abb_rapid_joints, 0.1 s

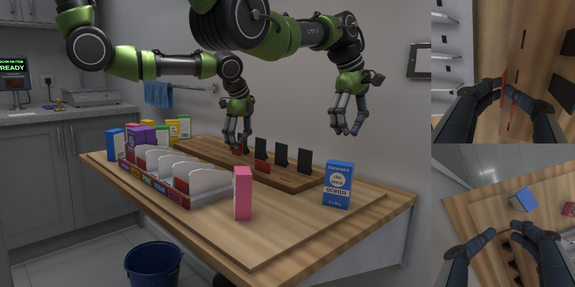R joints -3 26 71 -15 -68 -166, 657 -233 179, -17 -11 -98, -97 21 14, 23, tips 0 -21 146, 12 20 146, -12 20 146. L joints -23 11 80 -14 -61 -153, 540 49 100, -13 0 -99, 99 1 -13, 0, tips 0 8 143, 12 -6 146, -12 -6 146. Torso joints 837. Base. Camera -72 -621 338, 60 76 -25, 78 -62 0
T_ROB_R: MoveAbsJ [-2.9,25.9,70.8,-15.2,-67.5,-166.1], vmax, fine, tool0;
T_ROB_R: g_MoveTo 23.4;
T_ROB_R: Set_thumb [0.0,-20.8,145.6];
T_ROB_R: Set_index [11.5,19.8,146.4];
T_ROB_R: Set_middle [-11.5,19.6,146.4];
T_ROB_L: MoveAbsJ [-22.5,10.6,79.9,-14.2,-60.6,-153.3], vmax, fine, tool0;
T_ROB_L: g_MoveTo 0.0;
T_ROB_L: Set_thumb [0.0,7.7,143.1];
T_ROB_L: Set_index [11.5,-6.3,145.8];
T_ROB_L: Set_middle [-11.5,-5.9,146.2];
Set_torso [836.8];
Set_base [0.0,0.0,0.0];

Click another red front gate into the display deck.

T_ROB_R: Set_thumb [0.0,-20.4,145.5];
T_ROB_R: Set_index [11.5,19.3,146.5];
T_ROB_R: Set_middle [-11.5,19.3,146.6];
T_ROB_L: MoveAbsJ [-26.6,0.6,95.4,-16.1,-66.7,-149.9], vmax, fine, tool0;
T_ROB_L: Set_thumb [0.0,-26.1,117.8];
T_ROB_L: Set_index [11.5,23.5,126.7];
T_ROB_L: Set_middle [-11.5,24.3,126.4];
Set_base [-0.1,0.0,0.0];
